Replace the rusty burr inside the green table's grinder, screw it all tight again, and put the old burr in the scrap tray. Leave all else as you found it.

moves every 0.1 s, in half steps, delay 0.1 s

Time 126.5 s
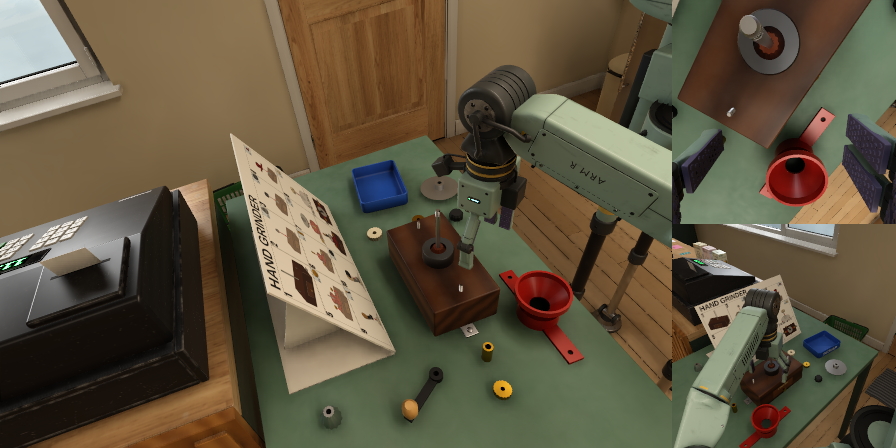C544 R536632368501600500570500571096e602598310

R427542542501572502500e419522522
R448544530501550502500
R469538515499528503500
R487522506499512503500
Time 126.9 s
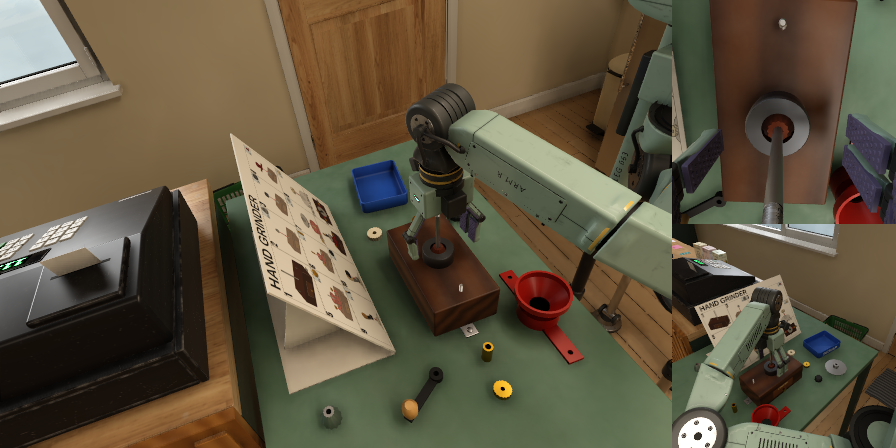C544 R522640376501600500594499533096e585601315

hold
R500502500
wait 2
R500500500500500500460
R500500500500500500460
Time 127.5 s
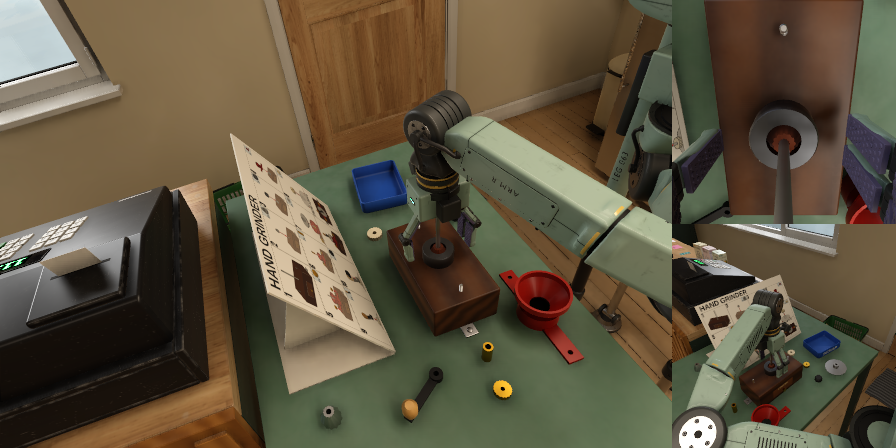C544 R521642377500600500595500530096e584603315

R500500500500500500460
R500500500500500500460
R500500500500500500460
R500500500500500500460
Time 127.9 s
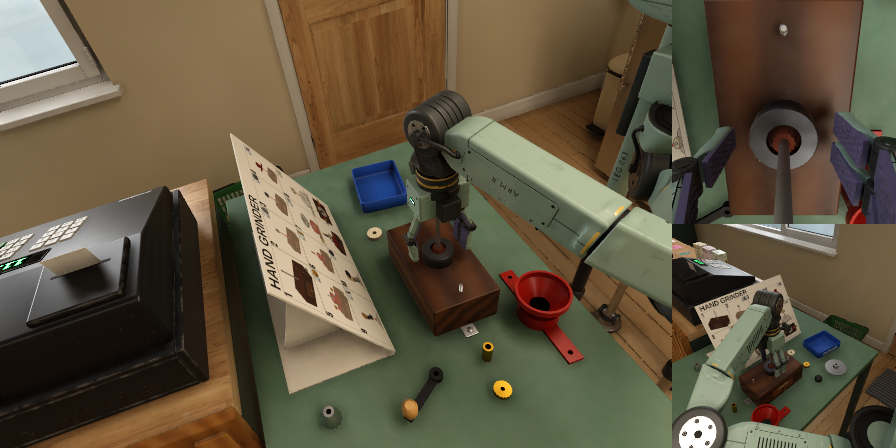C544 R521642377500600500595500530074e584603315

R500500500500500500460
R500500500500500500460
R500500500500500500490
R500500500500500500490
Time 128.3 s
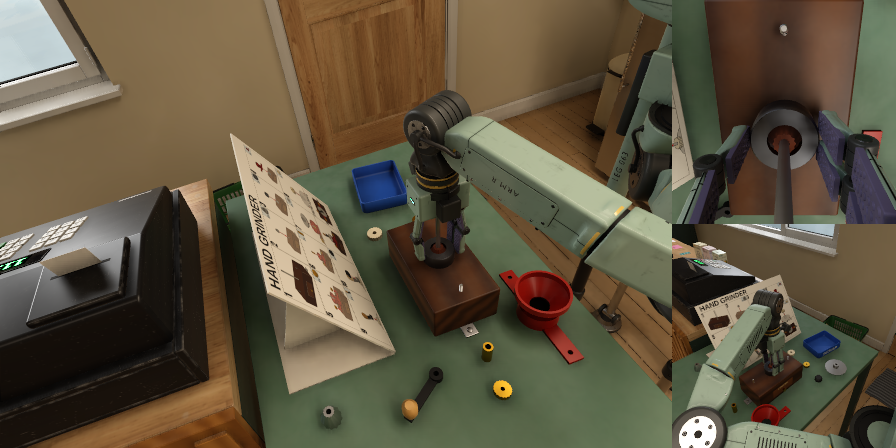C544 R521642377500600500595500530055e584603315

R500500500500500500490
hold
R500490500
R500472500
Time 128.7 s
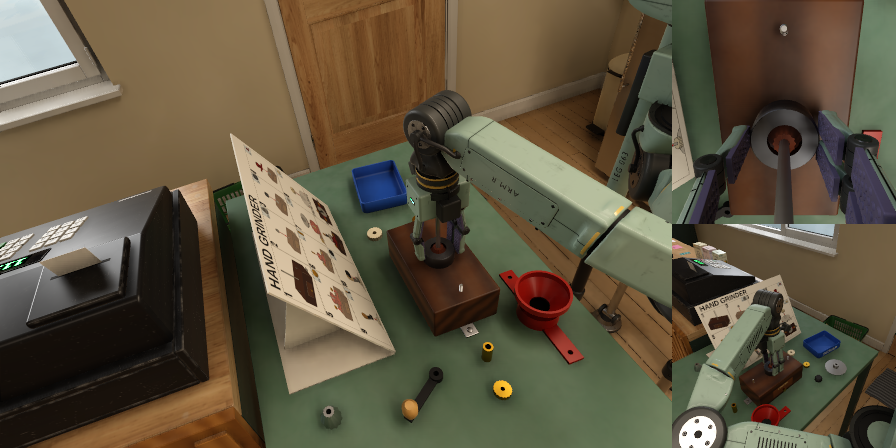C544 R521642377500600500595500530055e584603315

R500442500
R500408500
R500388500
R501384502
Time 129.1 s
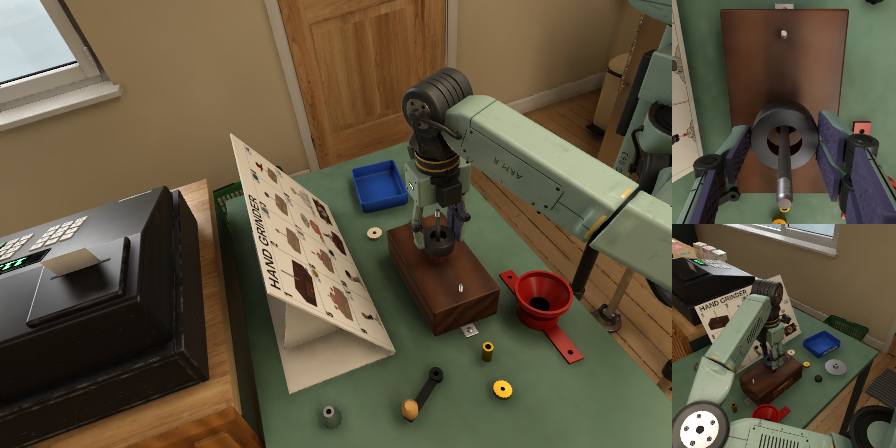C544 R521631376500600500595500530055e584598317

R505394506
R515414513
R535446530
R558480550
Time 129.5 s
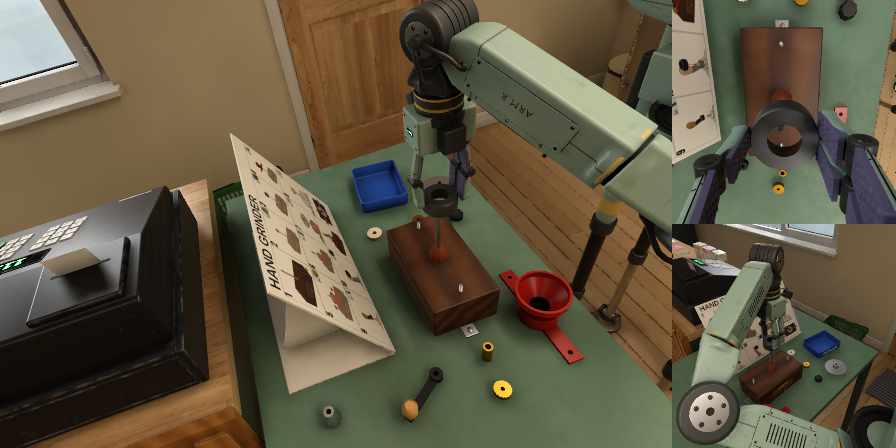C544 R523609378500600500595500530055e583587323

R573514562
R576544563
R568568556
R558584550
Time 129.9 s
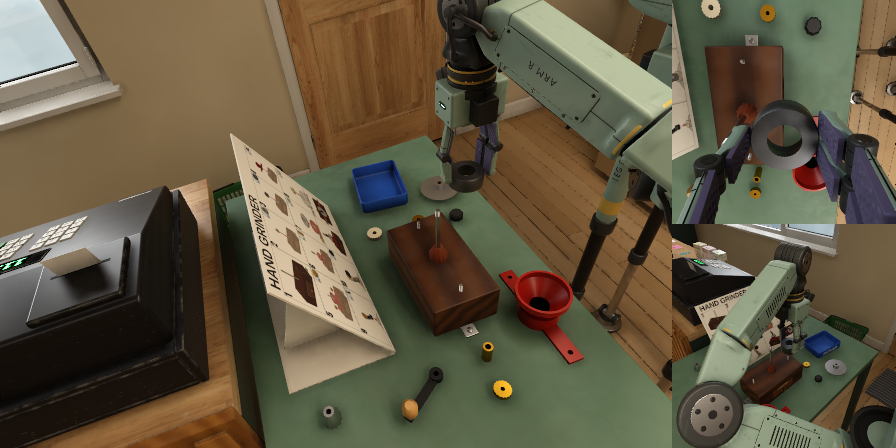C544 R536611389499600499595501530055e587584323

R550598542
R541604533
R530608525
R522612518
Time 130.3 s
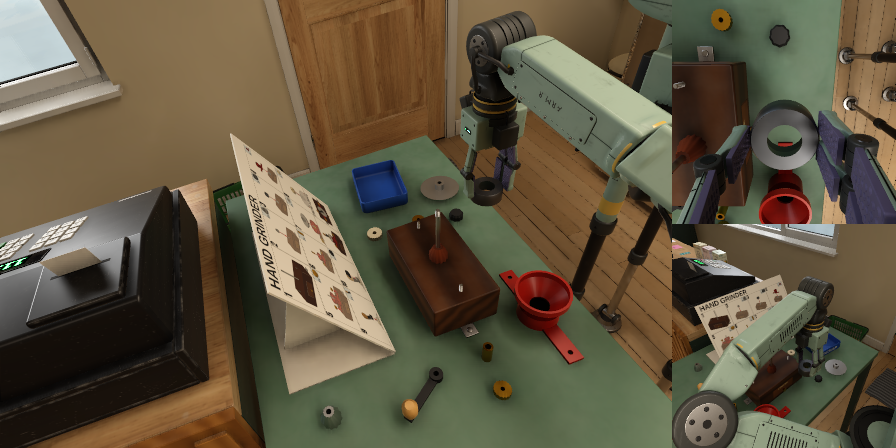C544 R547630398500600499595501530055e587589320

R515608513
R510600506
R504580505
R501548502
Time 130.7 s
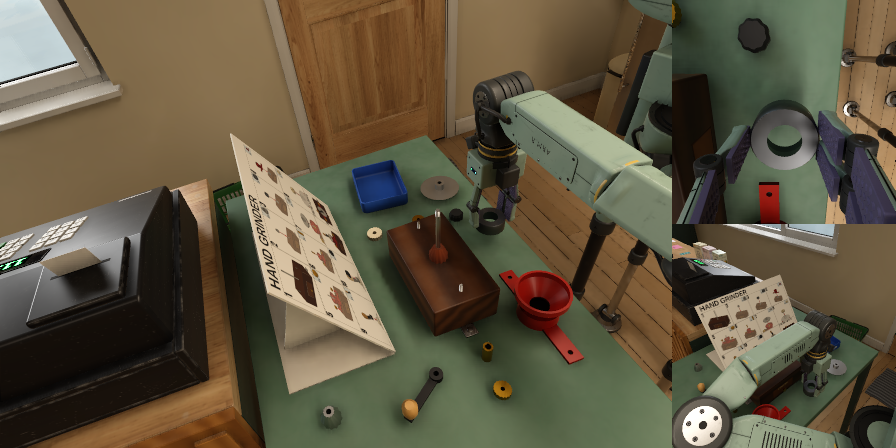C544 R551653401500600499595500530055e585596318

R501524502
hold
hold
R500498500
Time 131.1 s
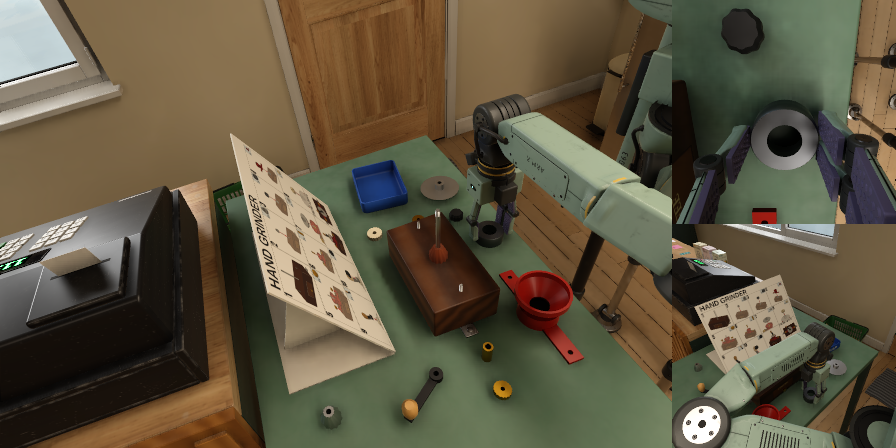C544 R551661401500600500595500530055e583598317

hold
R500500500500500500515
R500500500500500500510
hold
hold
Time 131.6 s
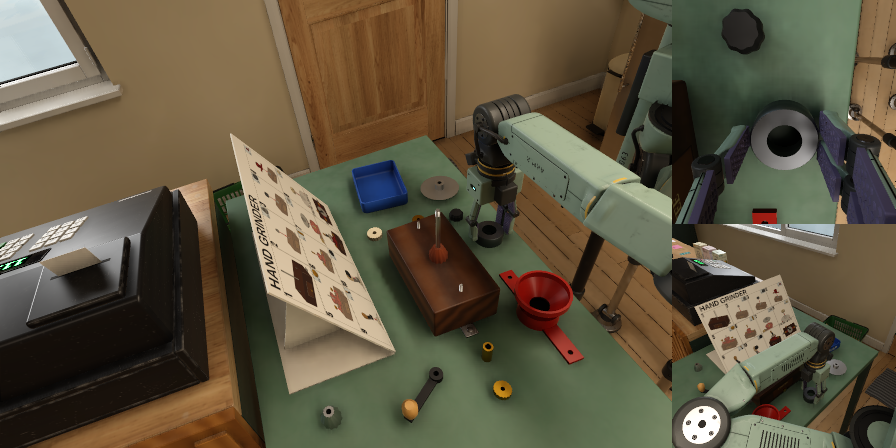C544 R551661401500600500595500530059e583598317

hold
hold
R500490500
R500474500
R499450498497500499500
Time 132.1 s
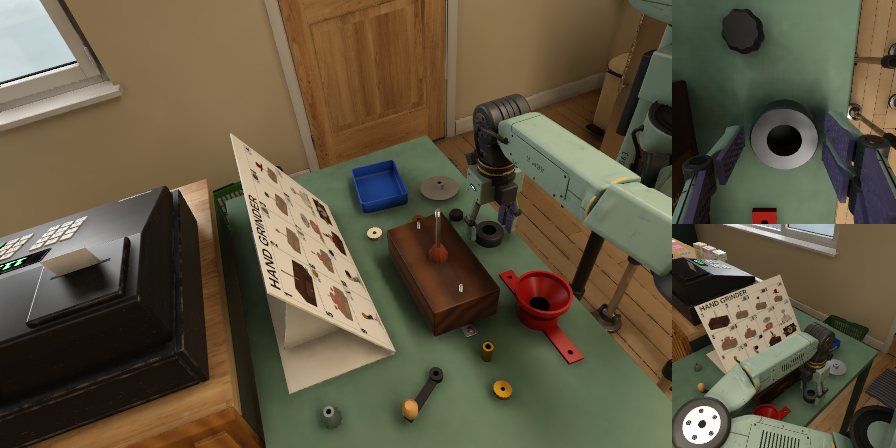C544 R551660401500600500595500530065e584598317

R496422497495500498500e486496507
R491404495494500496500e480490514
R484396490492500497500e486470522
R478396482489500496500
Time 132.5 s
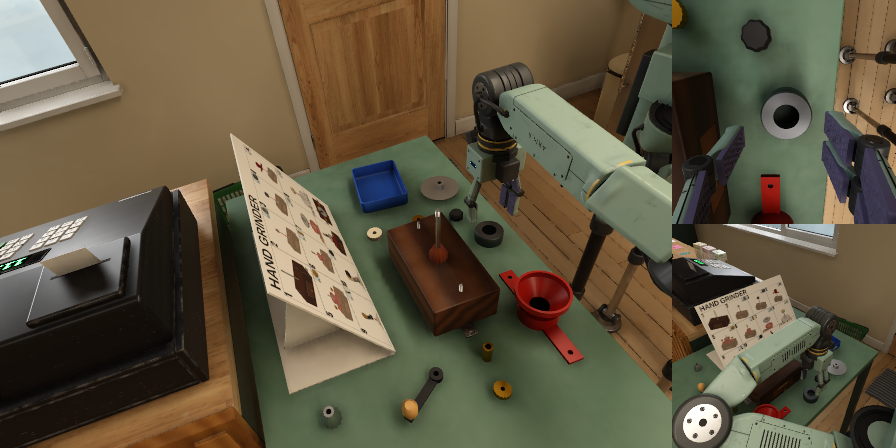C544 R550645401501600497595500530065e582596319

R471400477487500495500
R460406468487500495500
R449412460487500495500
R440430451487500497500
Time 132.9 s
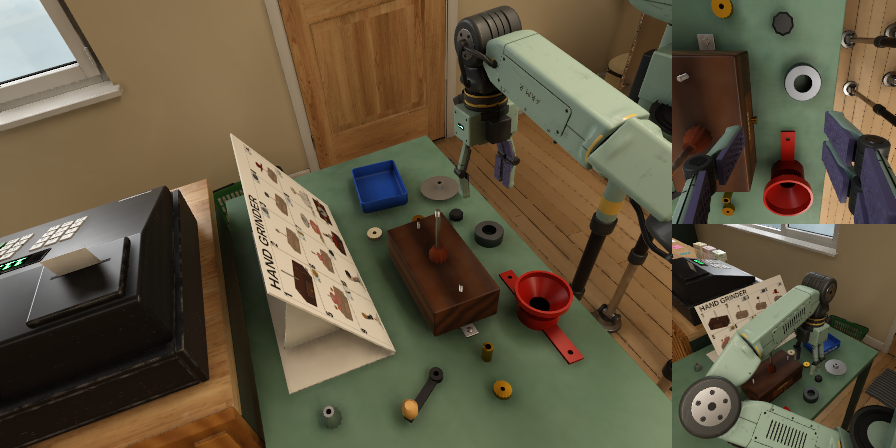C544 R544624396503599489595500530065e581586325

R429446441487500497500e499468525
R425472439487500497500e504466522
R429500441487500497500e499480516
R443534452490500498500
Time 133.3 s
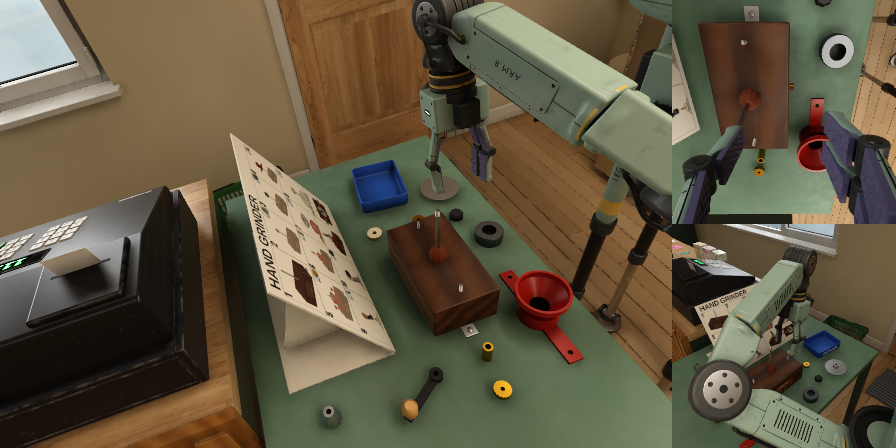C544 R530612385506598482595499530065e581580330

R462568468493500499500
R480590483494500501500
R492602493
R497594499
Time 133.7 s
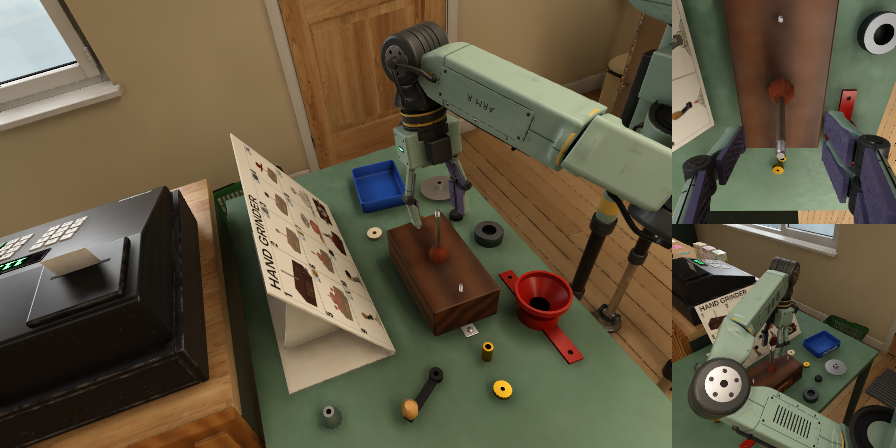C544 R521624378508597477595499530065e578584329

R500578500
R500558500
R502538499
R500522500
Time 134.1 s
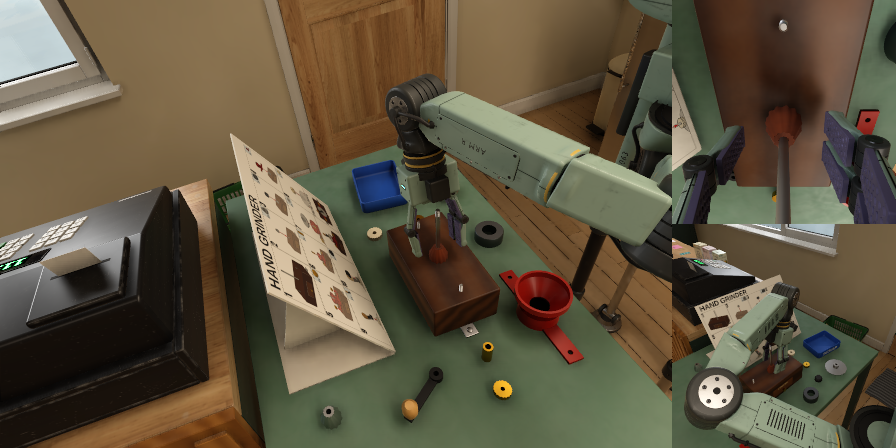C544 R521641378508597476595500530065e576590325

R500510500
hold
hold
R500500500500500500460
R500500500500500500460
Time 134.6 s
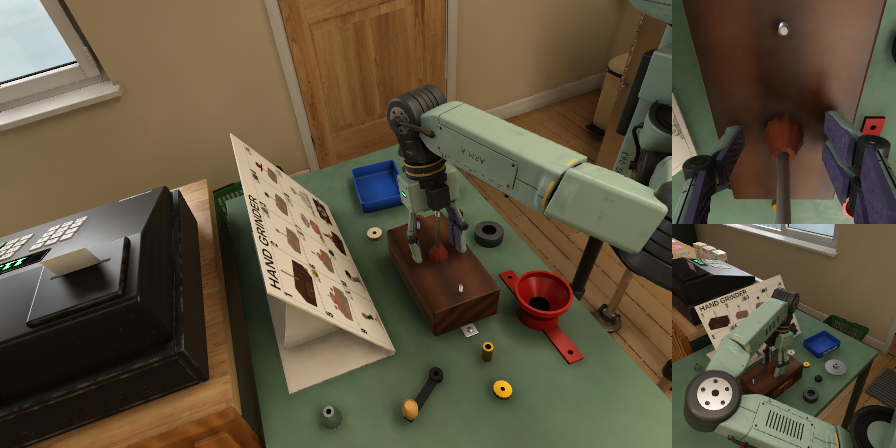C544 R521644378508597476595500530065e576592325

R500500500500500500460
R500500500500500500460
R500500500500500500460
R500500500500500500460
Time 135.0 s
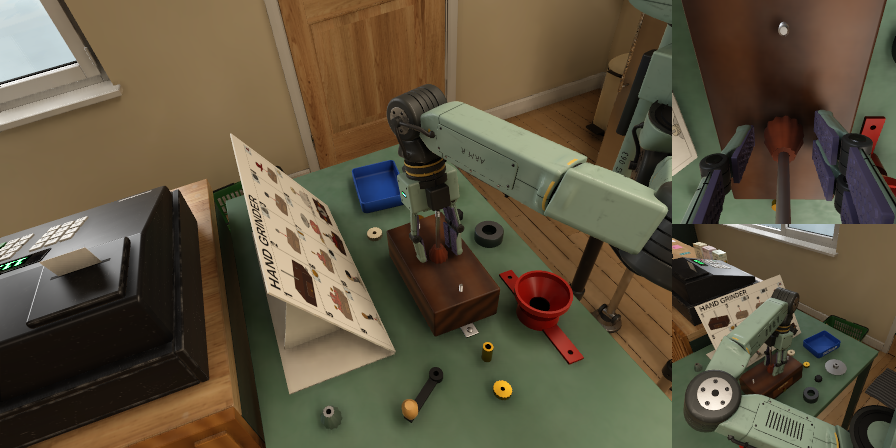C544 R521644378508597476595500530045e576592325

R500500500500500500464
hold
hold
hold
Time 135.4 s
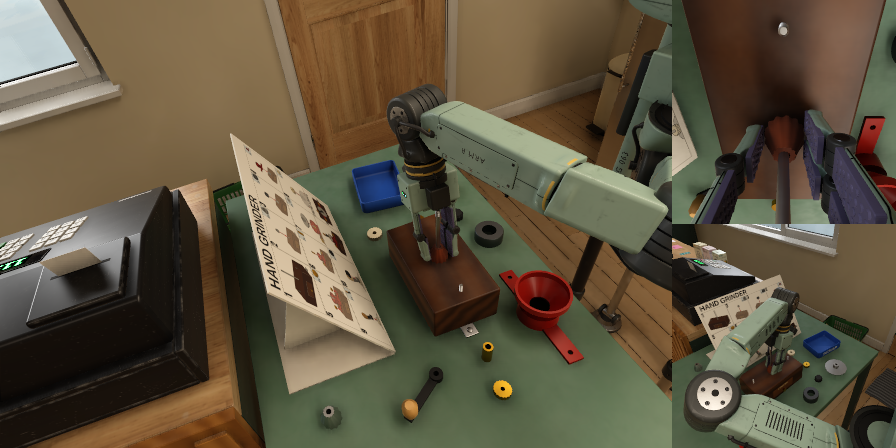C544 R521644378508597476595500530033e576592325

R500498500
R500484500
R500462500
R500432500
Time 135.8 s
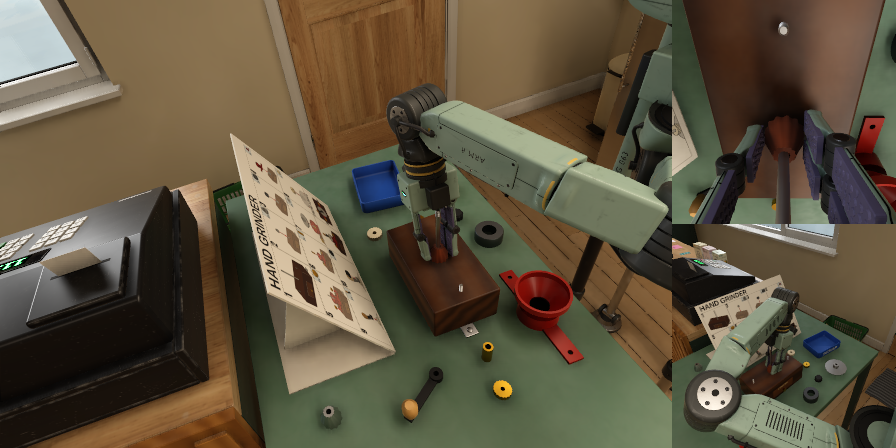C544 R521643378508597476595500530032e576591325

R500410500
R500398500
R500392500
R500404500500500500500e511454528
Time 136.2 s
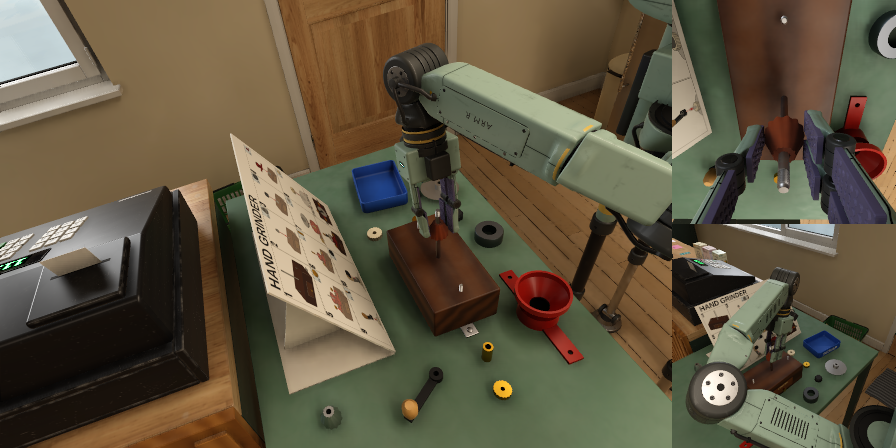C544 R521626378507597476595500530032e578584328

R501438502e512464521
R500476500e507482510
hold
hold
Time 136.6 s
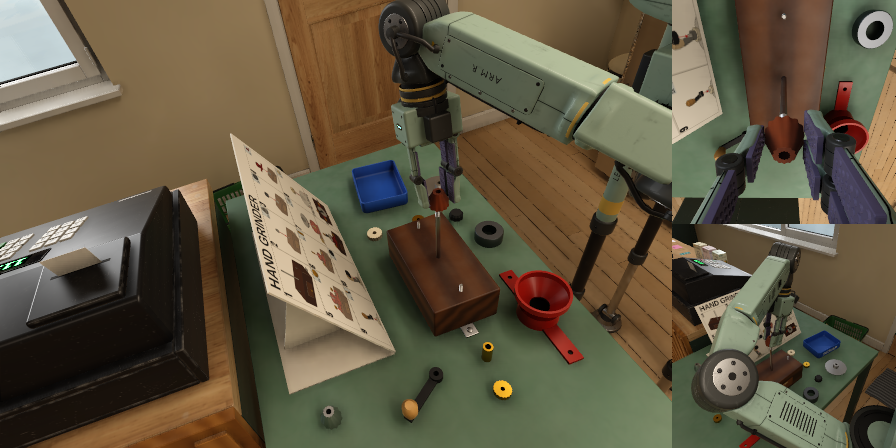C544 R521612378507597476595500530032e580577332

hold
R495500516503502501500
R488500535505504502500
R481506561505500502500
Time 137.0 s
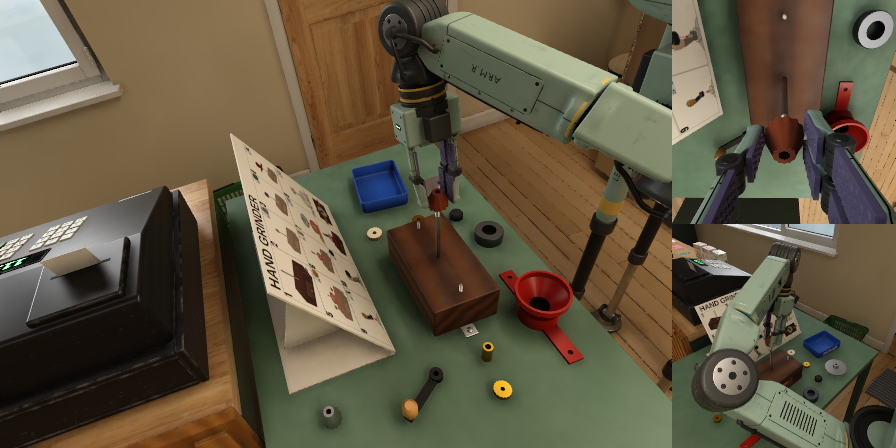C544 R521612379507597477596500530032e579577333

R474516579506494504500
R471530590505486502500e442506546
R470538593503478501500e428524549
R468544594500470500500e422534554
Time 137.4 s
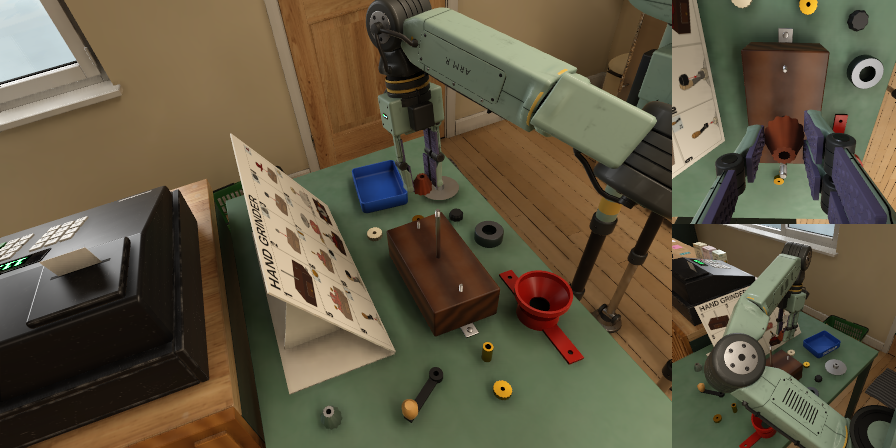C544 R516616394507598481594500533032e570577340

R469548591498462501500e432524560
R470550588498452501500
R469550587500442500500
R469552587500432500500e449528563
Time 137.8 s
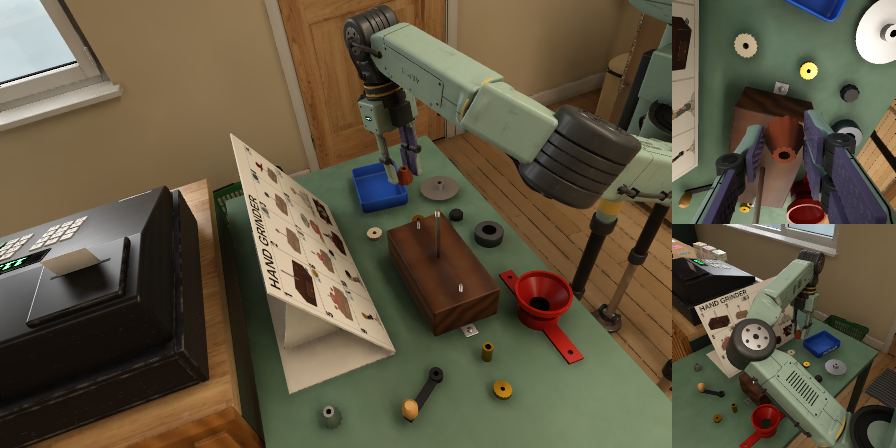C544 R509625413512598482582500557032e556582353

R469554587500426500500e447544560
R469556587499422498500
R470554584499422498500
R472550583500424500500
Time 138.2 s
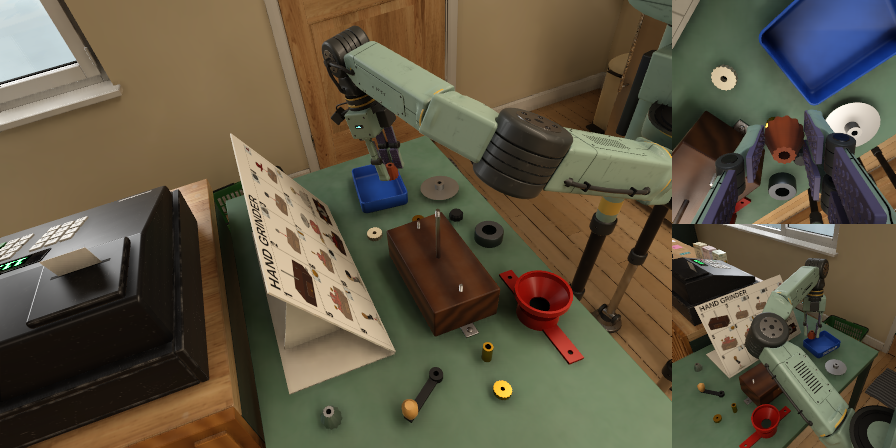C544 R503637431521597490543500590032e545589367

R472548579502430499500
R478536560502444499500
R485524538500462500500
R492512520501480502500
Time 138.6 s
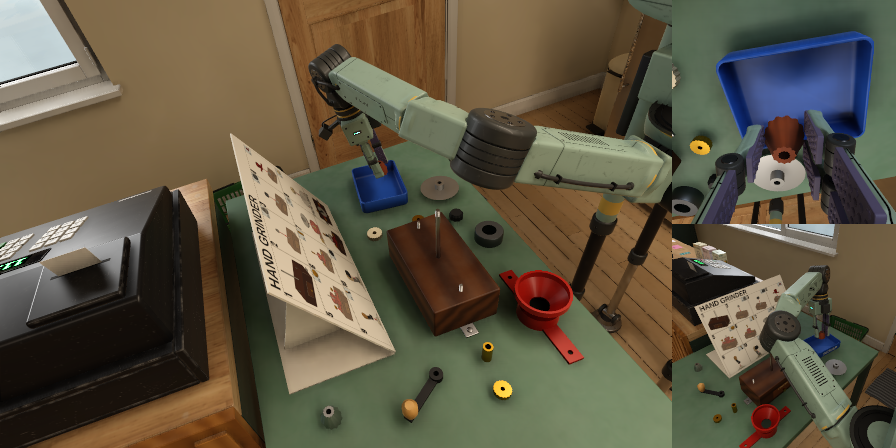C544 R498647447525597500497501600032e540594377

R496504506
hold
hold
R500516500
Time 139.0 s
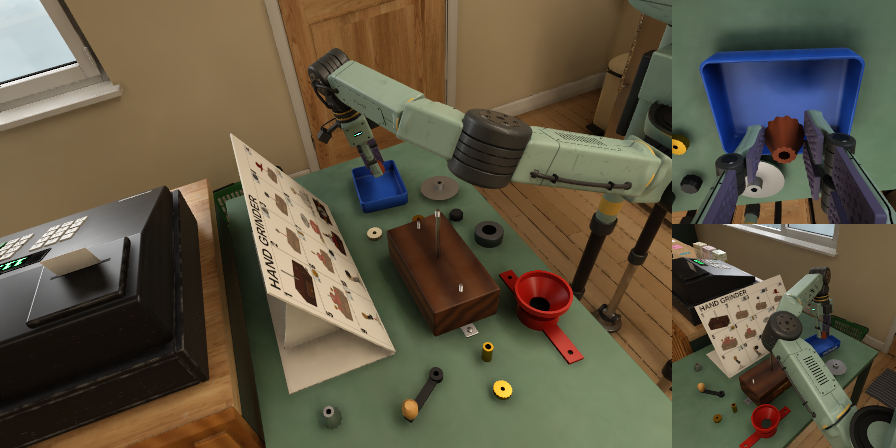C544 R497648449524597503488500599032e540595378

R497534499
R495554498
R496560500502498499500
R498548501
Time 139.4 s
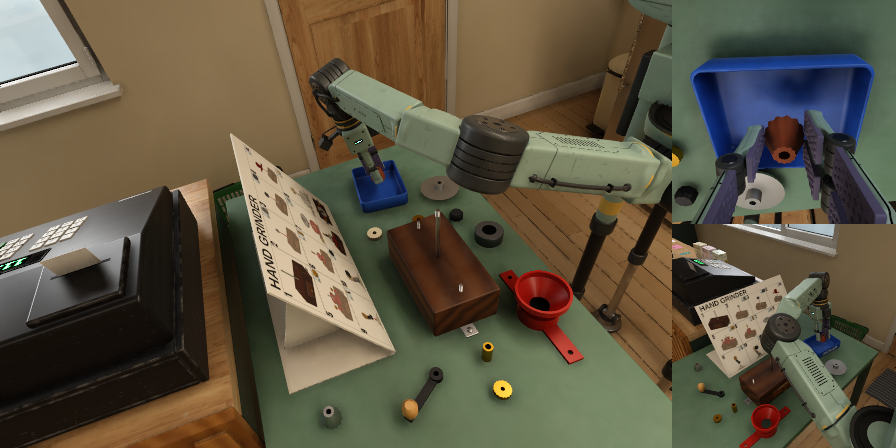C544 R496655449524597503488500599032e539598377

R500528500500500500500
R499510498
hold
hold
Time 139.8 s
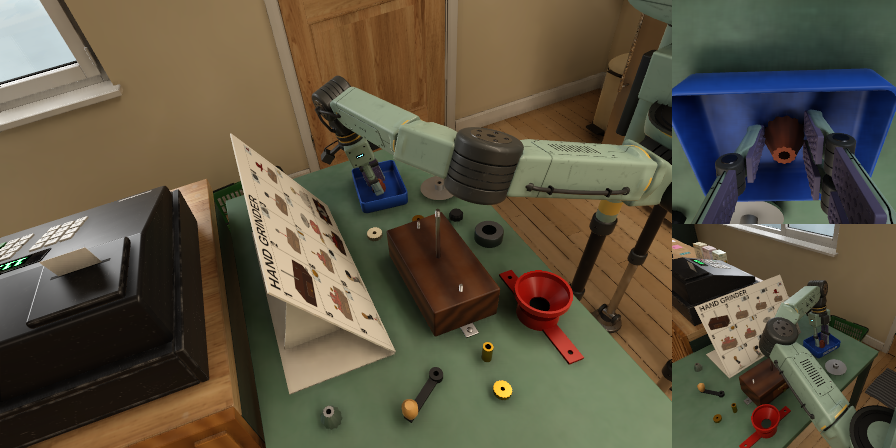C544 R496662449525597503487500599032e538601376

hold
R500500500500500500516
hold
hold
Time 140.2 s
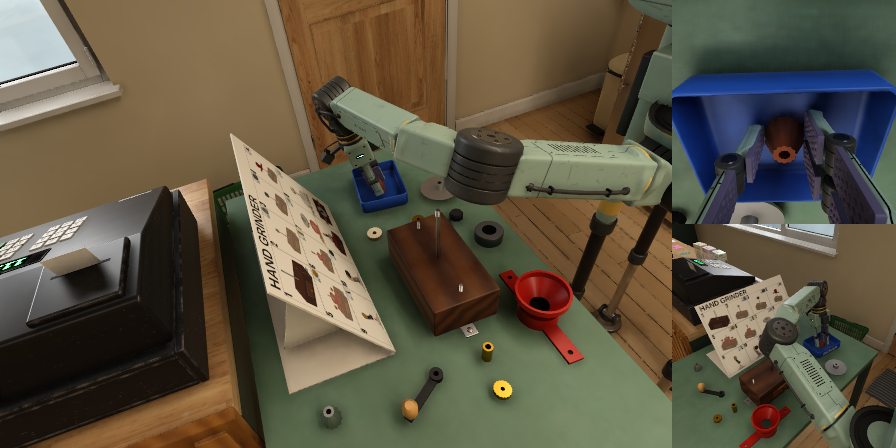C544 R496662449524597503487500599035e538601376

hold
hold
hold
R500490500
R500472500
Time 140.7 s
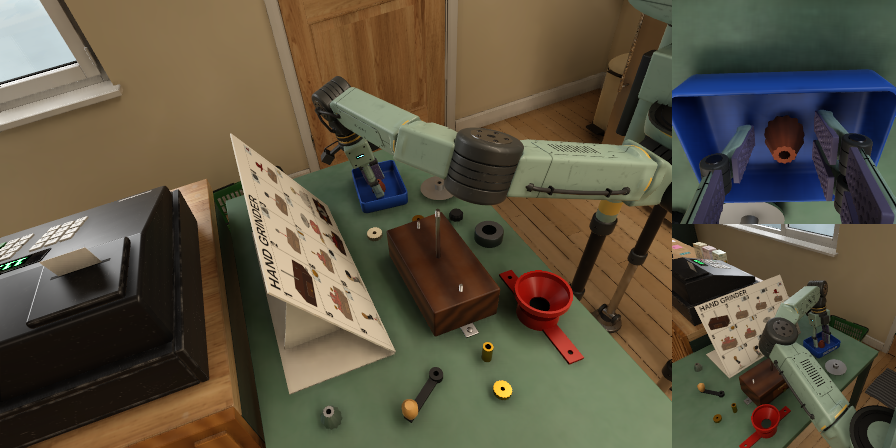C544 R496662449524597503487500599049e538601376

R500444500
R500414500
R504400489500496500500
R505394469500486500500
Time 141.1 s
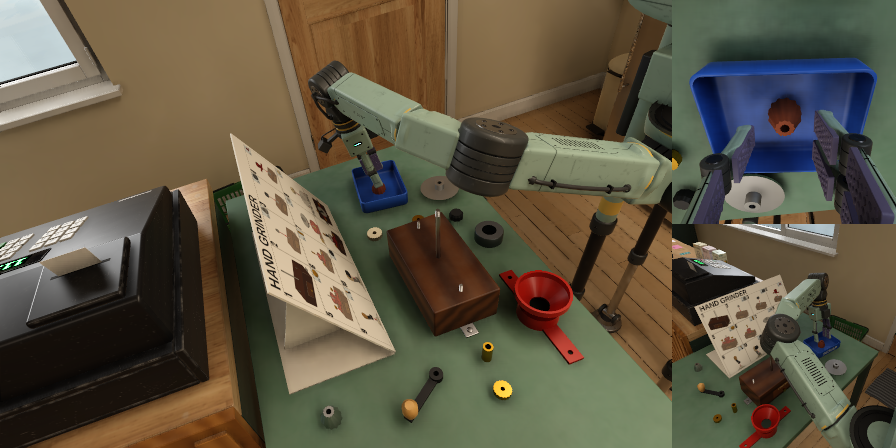C544 R496651449524597503487500599049e539596377

R506408444499476498500e525464461
R508422420499468498500e526480436
R509436404499460498500e535484418
R511450395499458498500e539494412
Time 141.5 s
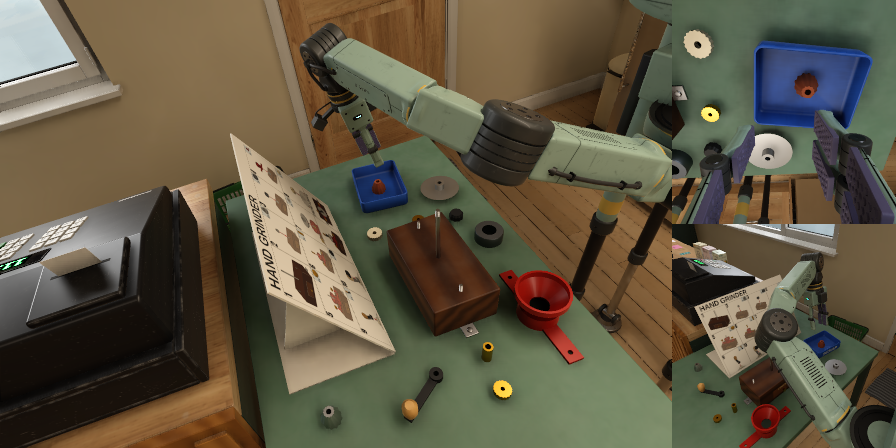C544 R497631438523597507472500596049e544589370

R512458392499456498500e544494414
R512464389499454498500e552492415
R513468391499454498500e551502417
R514472388502452499500e556504419
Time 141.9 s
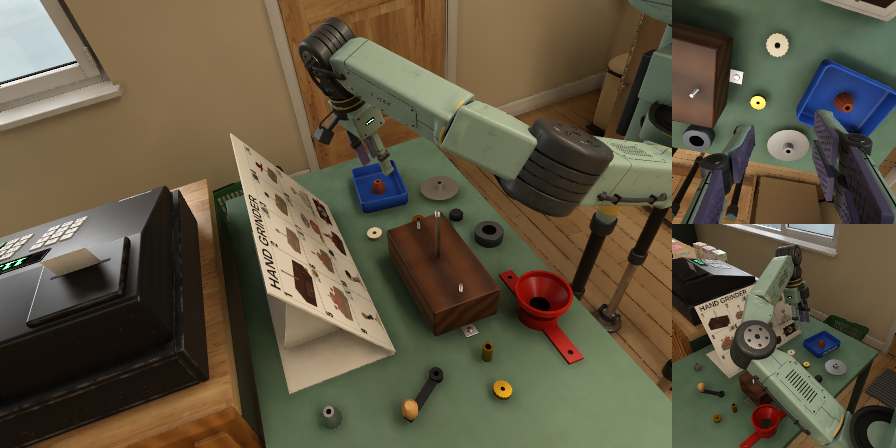C544 R499622416520597514443500582049e554587351

R516480387502452499500e565498424
R520484386499452498500e571492432
R521488385499450498500
R520496387499450498500e570508439
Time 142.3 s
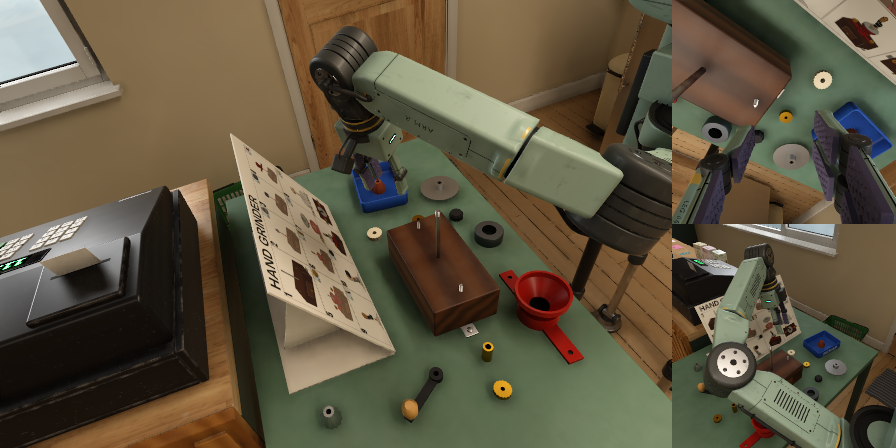C544 R503617392514597521418499557049e568586335

R523502384499448498500e569522437
R526506385499448498500e573520444
R526510389499450498500e576510456
R524510390500450500500
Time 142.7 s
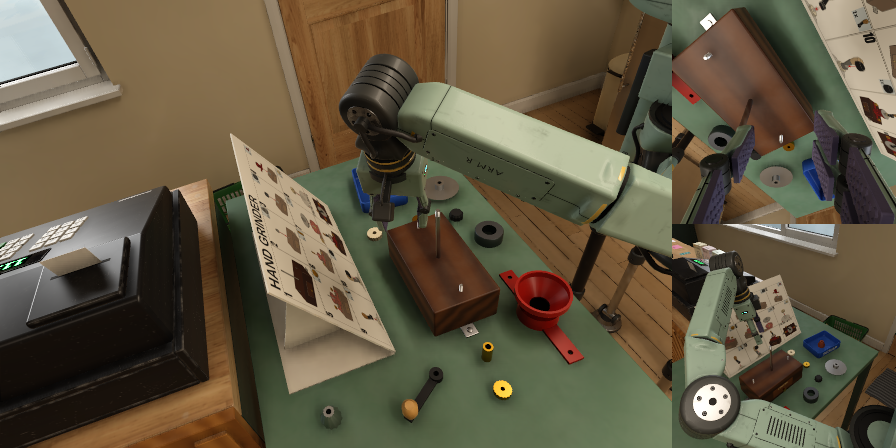C544 R508617368506597525403500523049e583589322

R517514389500448500500
R506516386500448500500
R487522393499450498500
R466530403499454498500
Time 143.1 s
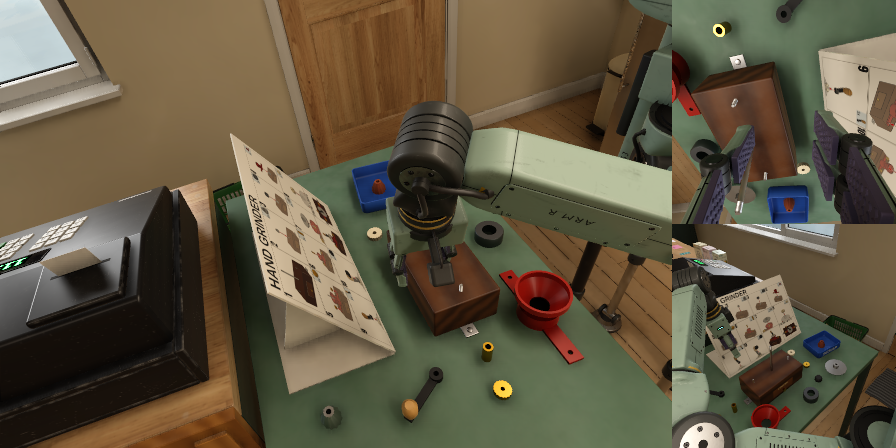C544 R511619344496597525401500486049e598590315

R442538413498460501500
R424540431498468501500
R411542446498476501500
R401544457498482501500
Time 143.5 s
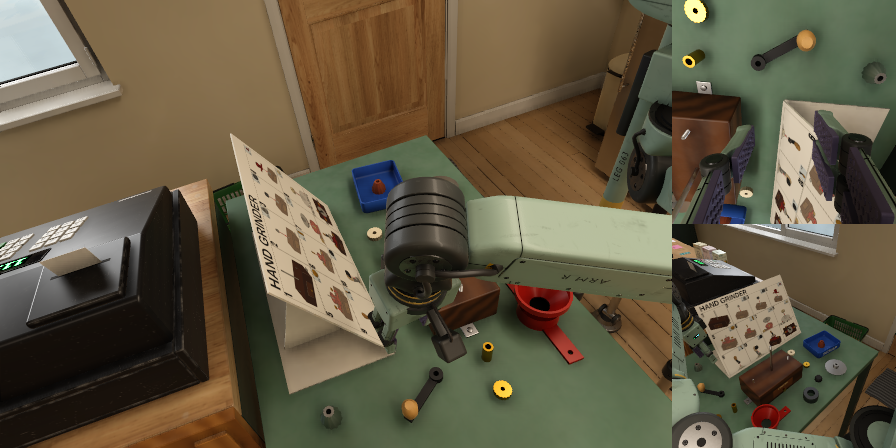C544 R501626326490597524409501458049e594593315

R398548465498484501500
R401550471498484501500
R412552474498486501500
R430550481496490502500
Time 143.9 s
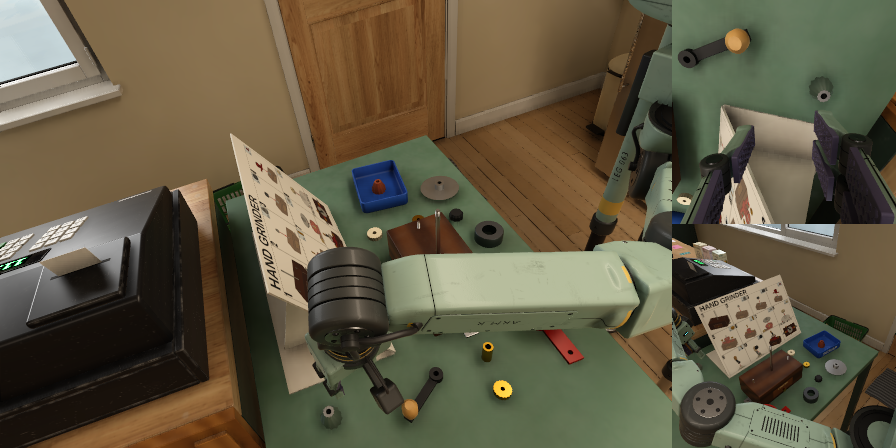C544 R481636318487597522416501446049e574599322

R454548489
R479546497
R494532501499500503500
R498516501
